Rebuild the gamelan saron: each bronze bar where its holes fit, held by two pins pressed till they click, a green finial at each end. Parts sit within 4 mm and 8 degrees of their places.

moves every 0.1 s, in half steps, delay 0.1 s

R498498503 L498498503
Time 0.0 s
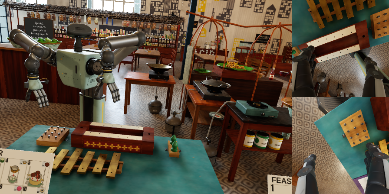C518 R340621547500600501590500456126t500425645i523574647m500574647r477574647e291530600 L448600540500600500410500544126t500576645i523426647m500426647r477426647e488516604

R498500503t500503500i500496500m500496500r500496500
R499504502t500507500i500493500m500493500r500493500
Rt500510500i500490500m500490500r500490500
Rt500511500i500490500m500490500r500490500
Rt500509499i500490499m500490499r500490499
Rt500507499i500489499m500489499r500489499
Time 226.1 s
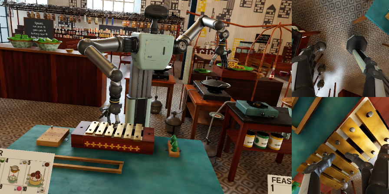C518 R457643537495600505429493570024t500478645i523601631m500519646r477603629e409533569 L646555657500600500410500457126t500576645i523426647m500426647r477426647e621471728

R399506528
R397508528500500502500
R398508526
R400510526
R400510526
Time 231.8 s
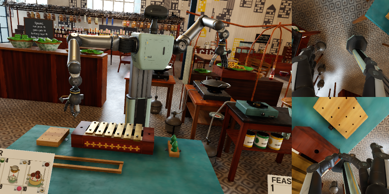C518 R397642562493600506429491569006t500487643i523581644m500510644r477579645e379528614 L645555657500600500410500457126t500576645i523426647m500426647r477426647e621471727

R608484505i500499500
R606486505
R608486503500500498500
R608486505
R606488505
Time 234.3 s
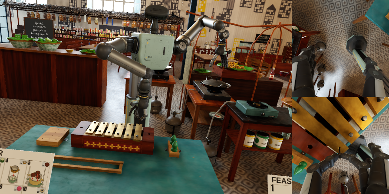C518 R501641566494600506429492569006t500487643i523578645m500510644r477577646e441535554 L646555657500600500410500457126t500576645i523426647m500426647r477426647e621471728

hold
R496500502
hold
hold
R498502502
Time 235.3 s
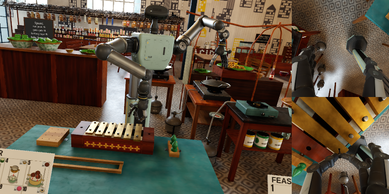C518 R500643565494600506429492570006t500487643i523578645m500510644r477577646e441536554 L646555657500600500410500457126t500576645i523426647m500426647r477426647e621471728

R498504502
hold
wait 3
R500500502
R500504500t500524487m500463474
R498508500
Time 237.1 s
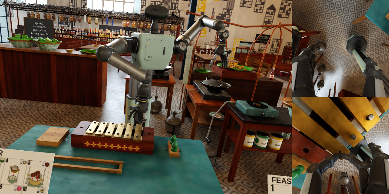C518 R500648566495600506429492570006t500487643i523578645m500510644r477577646e442539554 L646555657500600500410500457126t500576645i523426647m500426647r477426647e621471728

R496504502t500499500m500500501
R496486500
R496468502t500499500m500500499
R487464513498500500500m500499499
R478476524t500499500i500505498m500502499r500505498
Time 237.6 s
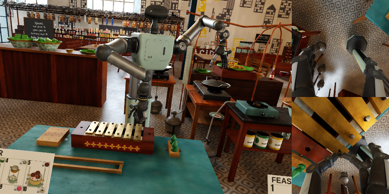C518 R500644566495600506429492570008t500485643i523578645m500511644r477577646e441538554 L646555657500600500410500457126t500576645i523426647m500426647r477426647e621471728

R482498519498500500500t500498501i500513493m500505501r500514492
R491516507t500497502i500514492m500505502r500519489
R498524502t500497502i500513492m500505502r500517489
R500526500t500497501i500512491r500512491
R498532500t500494502i500510493
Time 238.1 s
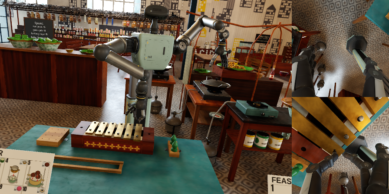C518 R498645569495600504429493570013t500486643i523593637m500516646r477597634e438538555 L646555657500600500410500457126t500576645i523426647m500426647r477426647e621471728

R496530502t500493503r500504497
R496520502t500492503r500504496
R496512502t500491504r500504497
Rt500489504r500501499
Rt500488505
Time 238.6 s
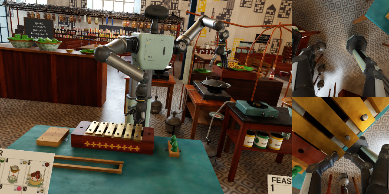C518 R498648568495600504429494570014t500486642i523601630m500517646r477601630e439540555 L646555657500600500410500457126t500576645i523426647m500426647r477426647e621471728

R496508502t500485505m500502501
R502492500502498500500t500480505i500500499m500506501
R512476495502494500500t500474504i500501499m500509501r500501499e517480493
R543472485500484500500t500477501i500502498m500511500
R574478478498472498500t500490499m500512500
R592488475498466498500t500499498
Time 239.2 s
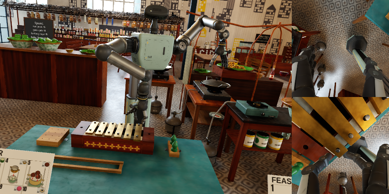C518 R502645567495600504425494565043t500465647i523600632m500525647r477602630e443537554 L646555657500600500410500457126t500576645i523426647m500426647r477426647e621471728

R597496472498466498500
R593502471498466498500t500503499i500503497
R590506473498466496500
R590508473498466496500
R589510471498466496500
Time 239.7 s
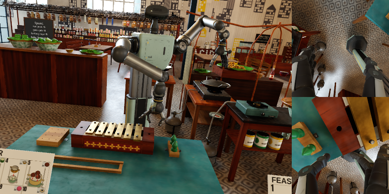C518 R528644559496600502407496538052t500464645i523600631m500533647r477602629e467537552 L646555657500600500410500457126t500576645i523426647m500426647r477426647e621471728

R589512471498464496500
R589516471498466496500i500504497
R580520474498470496500
R568528477498474496500i500502498
R539532487498484498500
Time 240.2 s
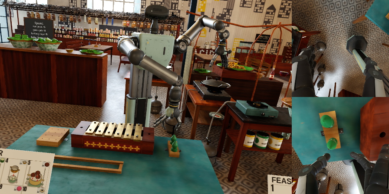C518 R553649551499600501400499506052t500464645i523602630m500534647r477602629e490540556 L646555657500600500410500457126t500576645i523426647m500426647r477426647e621471728

R512532497498494498500
R500518500
R496506500
hold
hold
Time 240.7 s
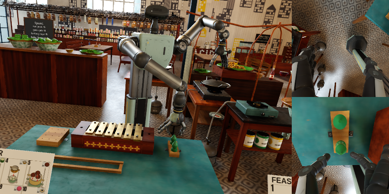C518 R559656549500600500400500499052t500464645i523603629m500534647r477602629e497544559 L646555657500600500410500457126t500576645i523426647m500426647r477426647e621471728

R496510500
R494524496
R494528498
R494526500
R496524500
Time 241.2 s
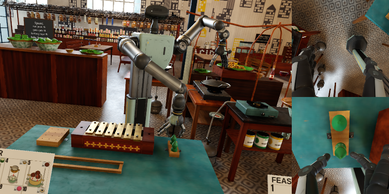C518 R558660549500600500400500499052t500464645i523603629m500534647r477602629e497546560 L646555657500600500410500457126t500576645i523426647m500426647r477426647e621471728

R498520502
R498512502
hold
hold
Rt500502500m500498500
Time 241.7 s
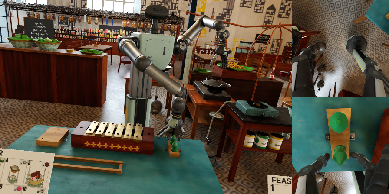C518 R558665548500600500400500499052t500464645i523603629m500533647r477602629e499550562 L646555657500600500410500457126t500576645i523426647m500426647r477426647e621471728

Rt500505500m500495500
hold
Rt500505500m500494500
Rt500505500m500494500
Rt500505500m500494500
Rt500505500m500494500
